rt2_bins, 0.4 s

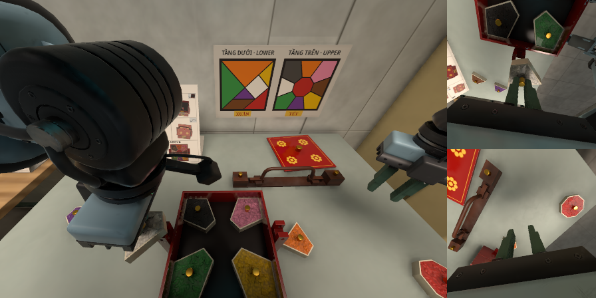R 402 -349 171, -1 1 -100, -63 -78 0, 29. L 320 136 207, 1 30 -95, -100 1 0, 13. Base. Head 0 41. Camera 219 0 450, 75 0 -66, 0 -100 0

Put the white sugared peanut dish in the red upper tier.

0 138 105 123 127 127 93 189 139 83 92 127 128 63 255 128 128 128 128 128
